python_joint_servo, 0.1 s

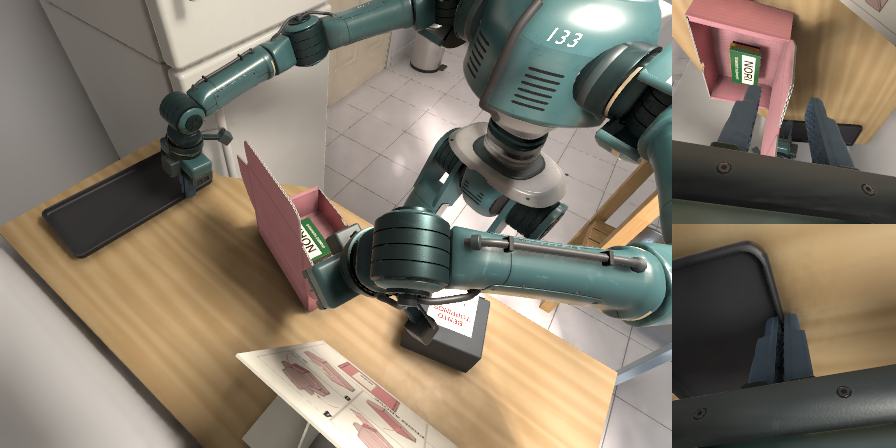R joints 71 27 -74 42 65 -75 1, 647 -321 21, 16 -11 -98, -24 96 -14, 3. L joints 90 35 -82 71 111 -80 -56, 567 127 215, -1 -49 -87, 100 -2 1, 40. Torso joints 465. Base. Camera 728 333 647, -39 -50 -78, -83 56 6
right.servo_j([1.241, 0.465, -1.296, 0.725, 1.139, -1.306, 0.019])
right.gripper.move(0.003)
left.servo_j([1.563, 0.606, -1.437, 1.242, 1.944, -1.389, -0.977])
left.gripper.move(0.040)
torso.move(0.465)
base.move(0.000, 0.000, 0.000)

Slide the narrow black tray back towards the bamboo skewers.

right.servo_j([1.236, 0.484, -1.291, 0.723, 1.148, -1.289, -0.076])
right.gripper.move(0.000)
left.servo_j([1.563, 0.605, -1.437, 1.240, 1.944, -1.390, -0.978])
